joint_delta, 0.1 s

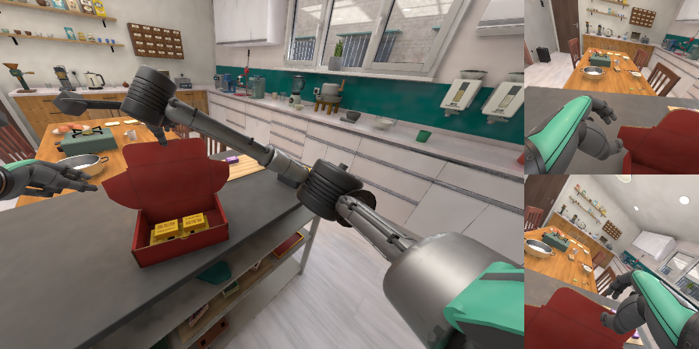R joints 87 16 -59 94 18 -87 59, 639 0 299, 50 0 -87, 87 -4 50, 32, tips 15 24 124, 24 71 125, 6 71 125, -10 40 66, -21 40 59. L joints 45 31 -14 109 34 -78 71, 619 184 206, 36 -61 -70, -87 -50 -1, 35, tips 15 -22 125, 23 -72 125, 6 -72 125, -10 -40 66, -21 -39 59. Torso joints 239. Base. Head -25 25. Camera 143 -39 463, 76 -38 -53, -42 -91 6

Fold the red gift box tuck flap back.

R485504492504490507505496t500504500i500498500m500498500r500500499l500499500 L500500500500500500500501t500500500i500500500m501500500r500500499l500500500 B500500500
